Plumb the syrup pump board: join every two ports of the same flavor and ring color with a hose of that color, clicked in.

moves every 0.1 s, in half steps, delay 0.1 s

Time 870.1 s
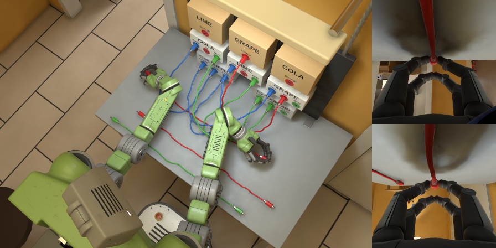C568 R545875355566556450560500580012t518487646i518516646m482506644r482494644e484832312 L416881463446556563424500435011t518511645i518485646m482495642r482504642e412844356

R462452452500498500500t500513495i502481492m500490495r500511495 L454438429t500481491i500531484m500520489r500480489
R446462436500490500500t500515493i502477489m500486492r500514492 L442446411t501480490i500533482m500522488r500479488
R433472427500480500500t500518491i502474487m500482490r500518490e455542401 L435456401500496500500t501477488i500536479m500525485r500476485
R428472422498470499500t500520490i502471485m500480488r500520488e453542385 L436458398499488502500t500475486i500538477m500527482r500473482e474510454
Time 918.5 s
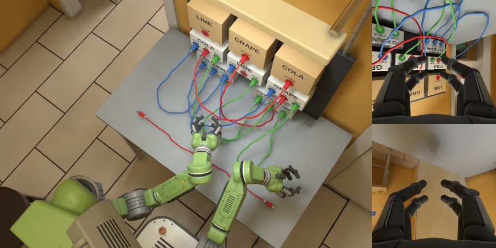C568 R565855324575566494508500600028t519478647i518522647m482522646r482478647e487838261 L482837383500548588400500500028t518522647i518478646m482478646r482522646e420847305

R464512478500534506500 L386538550482442497500
R465514479502534505500 L386540550482442497500
R467514480502532505500 L388540551483444495500
R469516481500530504500 L388542551483444493500
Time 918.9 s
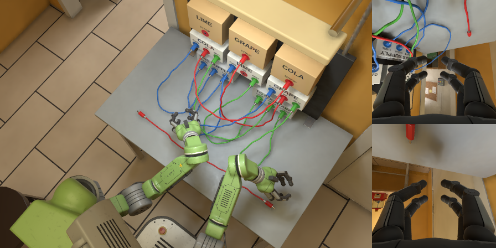C568 R559858319570568479529499596028t519478647i518522647m482522646r482478647e486837264 L460845392472558576406500465028t518522647i518478646m482478646r482522646e420846309

R473516482500528504500 L388542551484444491500
R476514484502526505500 L388542551486448492500
R478514484503524503500 L392542550489456491500
R478514484501520503500 L396542548492464492500
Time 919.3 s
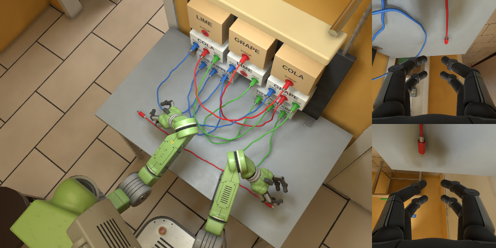C568 R552862315562571466549500587028t519478647i518522647m482522646r482478647e486834266 L434856404449569552429500430028t518522647i518478646m482478646r482522646e418843319

R478514484501516503500 L405540541496474494500
R479516487501514503500 L418536535497484497500
R483518489 L434532529
R487516490 L450528522500498500500
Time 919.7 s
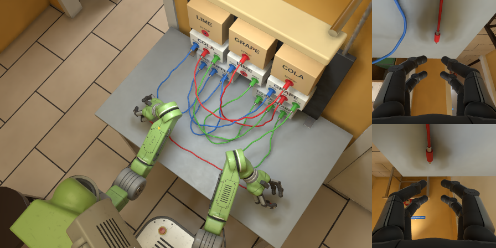C568 R548866313557572460557500582028t519478647i518522647m482522646r482478647e486833266 L416864412445572542439500420028t518522647i518478646m482478646r482522646e413845323

R492512492 L466524514
R495508496 L477518508
hold
R499502497 L496502498
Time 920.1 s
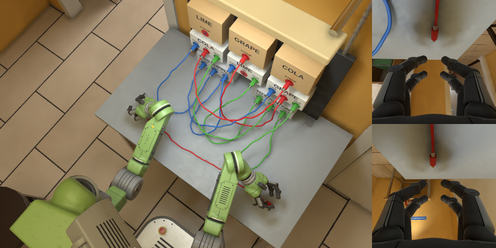C568 R547868312557572460557500582028t519478647i518522647m482522646r482478647e485834265 L410868414444572542440500420028t518522647i518478646m482478646r482522646e410847323

hold
hold
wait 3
R502500496 L503498499
L503498497
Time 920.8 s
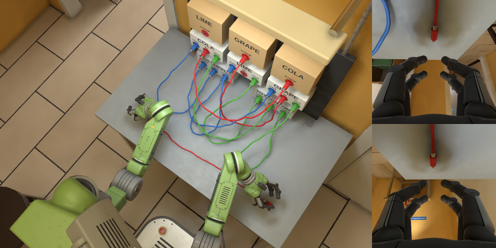C568 R547868312557572460557500582028t519478647i518522647m482522646r482478647e485834265 L410868414444572542439500420028t518522647i518478646m482478646r482522646e410847323

hold
hold
hold
R500514496498502495500t500502500i500499500r500501500 L502512496503502503500t500499500i500501500m500501500r500499500
R498528495493502491500t500509497i500489496m500489497r500511496 L505528493508502508500t500490496i500514495m500514495r500485495
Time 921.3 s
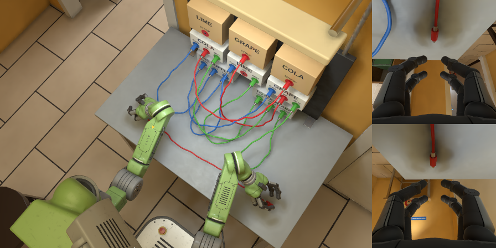C568 R547868312557572460557500582027t519478647i518522647m482522646r482478647e485835265 L411868414444571542439500420028t518522647i518478646m482478646r482522646e410847322

R498540495490502487500t500502500i500498500m500498500r500502500 L506540492512504514500t500498500i500501500m500502500r500498500
R497542497489504485500t500506498i500493498m500493498r500507498 L508542492513506516500t500492497i500511496m500511496r500489496
R494542498489504485500t500497501i500503502m500502502r500497502 L508542492513506516500t500483493i500524489m500524489r500477489
R496538498489502485500m500502501 L505538493512504514500t500503501i500496502m500496502r500504502
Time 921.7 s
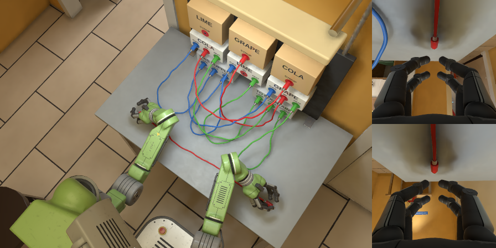C568 R547877311563562453559500580015t519485646i518516645m482516645r482485645e484838267 L412877413439562549437500422011t518514644i518488643m482488644r482512644e410852317

R498534499494502489500 L502534494508504508500
R499530497496500494500 L502530496505502504500
R499524497r500499500 L502524496
R499516497500500500500 L499516497
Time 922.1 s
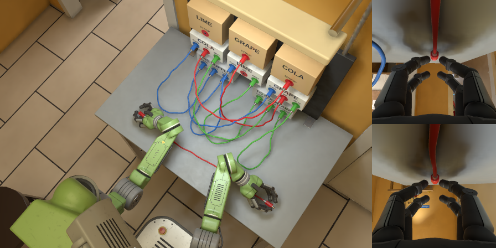C568 R547884311566556450560500580021t519481646i518519647m482519646r482482647e484841268 L413884412437556553436500424021t518519646i518482646m482482646r482517646e409854315

R498506499
hold
L501502498
Rt500503500i500497500m500498500r500503500 Lt500498500i500502500m500503500r500497500
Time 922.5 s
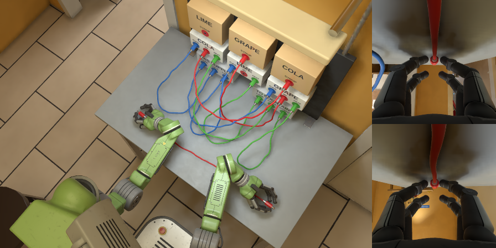C568 R547885311566556450560500580022t519481647i518519647m482519646r482481647e484841269 L413885412437556554436500424022t518519646i518481646m482481647r482518647e409855315

Rt500505500i500495500m500495500r500505500 Lt500496500i500504500m500505500r500495500
Ri500494500r500505500 Lr500495500
R499502497t500505500i500494499m500495500r500505500 Lt500496500i500504500m500505500r500495500
Rt500501500i500497499m500499500r500501500 Lt500496500i500505500
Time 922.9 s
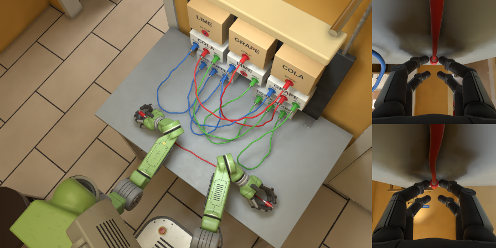C568 R547885311566556450560500580015t519485647i518517647m482514646r482486647e484841269 L413885413437556554436501424017t518515646i518483647m482486647r482513647e409855315

Rt500518491i500473486m500476488r500524487 Lt500496500i500505500
Rt500531481i500455469m500459471r500541470 Lt500493497i500513495m500511495r500488495
Rt500535476i500452463m500459467r500541466 Lt500477488i500535480m500533480r500467480
Rt500532479i500454466m500465473r500535473 Lt500467478i500548464m500543466r500457465
